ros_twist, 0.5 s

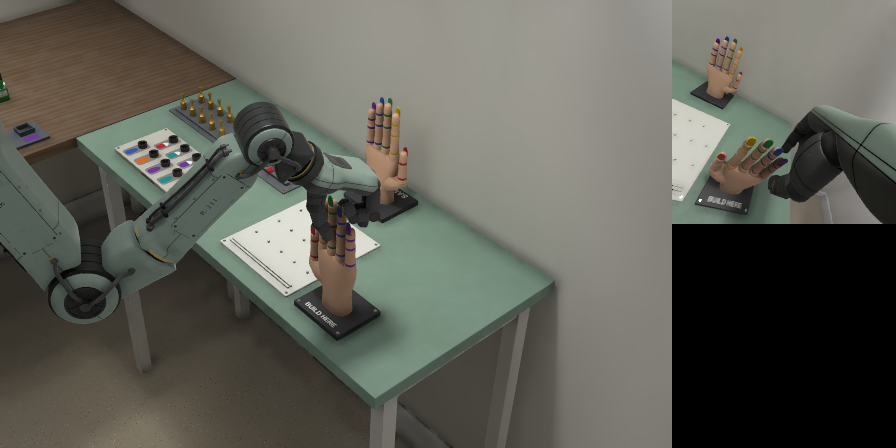R 634 -39 206, 7 2 -100, 100 5 8, 26, tips 19 25 149, 20 87 150, 8 52 89, -13 49 80. Base. Camera 159 -1067 1066, 32 73 -60, 91 -41 0

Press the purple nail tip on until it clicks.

twist: {linear: {x: -0.013, y: 0.018, z: -0.023}, angular: {x: -0.03, y: 0.14, z: -0.29}}
gripper: {position: 0.026}
thumb: {thumb_x: 0.000, thumb_y: 0.000, thumb_z: 0.000}
index: {index_x: 0.000, index_y: 0.000, index_z: 0.000}
middle: {middle_x: 0.000, middle_y: 0.000, middle_z: 0.000}
ring: {ring_x: 0.000, ring_y: 0.000, ring_z: 0.000}
cmd_vel: {linear: {x: 0.000, y: 0.000}, angular: {z: 0.000}}
